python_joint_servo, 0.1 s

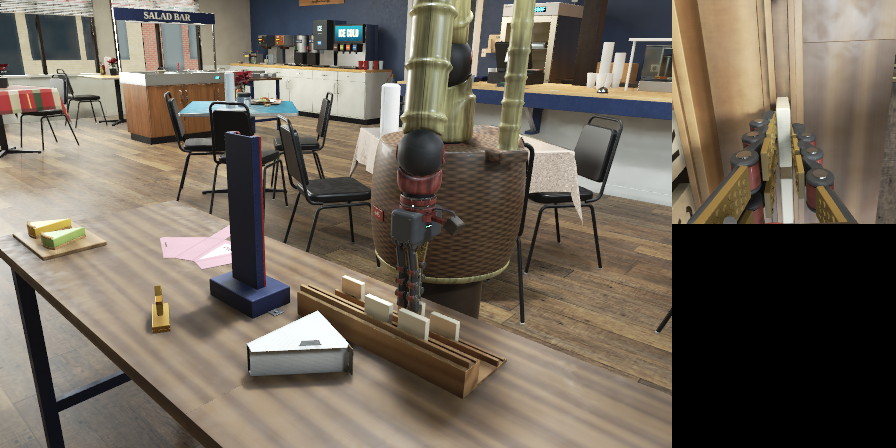R joints -54 27 38 100 1 14 118, 306 383 63, 0 0 -100, -90 -43 0, 11. Torso joints 290. Base. Camera 760 1163 511, -34 -88 -32, -94 35 1
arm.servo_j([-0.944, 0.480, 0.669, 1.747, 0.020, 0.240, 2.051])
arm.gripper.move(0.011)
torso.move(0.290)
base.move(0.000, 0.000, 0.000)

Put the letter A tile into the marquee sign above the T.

arm.servo_j([-0.935, 0.399, 0.640, 1.793, 0.017, 0.306, 2.046])
arm.gripper.move(0.000)
